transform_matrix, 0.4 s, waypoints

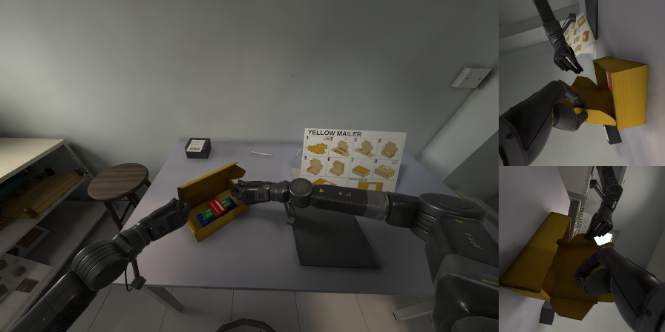R 516 -93 137, 84 37 -40, -33 93 16, 0, tips 15 42 124, 24 50 125, 7 51 125, -10 41 61, -21 40 55. L 486 104 142, 91 -11 -39, 4 98 -17, 0, tips 14 -42 123, 21 -52 124, 8 -55 124, -10 -43 56, -22 -41 51. Base. Head -15 36. Camera 118 -23 592, 74 -20 -65, -25 -97 2
right matrix: -0.433 -0.332 0.838 0.516 0.005 0.929 0.370 -0.093 -0.901 0.165 -0.401 0.137; gripper: 0.000; thumb: 0.015 0.042 0.124; index: 0.024 0.050 0.125; middle: 0.007 0.051 0.125; ring: -0.010 0.041 0.061; little: -0.021 0.040 0.055
left matrix: -0.404 0.043 0.914 0.486 -0.138 0.985 -0.107 0.104 -0.904 -0.170 -0.392 0.142; gripper: 0.000; thumb: 0.014 -0.042 0.123; index: 0.021 -0.052 0.124; middle: 0.008 -0.055 0.124; ring: -0.010 -0.043 0.056; little: -0.022 -0.041 0.051
base: 0.000 0.000 0.000
head: -0.254 0.621

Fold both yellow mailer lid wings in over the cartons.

right matrix: -0.383 -0.253 0.888 0.507 0.059 0.953 0.297 -0.097 -0.922 0.166 -0.350 0.127; thumb: 0.015 0.045 0.123; index: 0.023 0.048 0.124; middle: 0.006 0.048 0.124; ring: -0.010 0.041 0.060
left matrix: -0.371 0.134 0.919 0.495 -0.106 0.977 -0.185 0.106 -0.922 -0.166 -0.348 0.126; thumb: 0.021 -0.070 0.108; index: 0.020 -0.036 0.117; middle: 0.004 -0.039 0.115; ring: -0.011 -0.042 0.056
base: 0.000 0.000 0.001
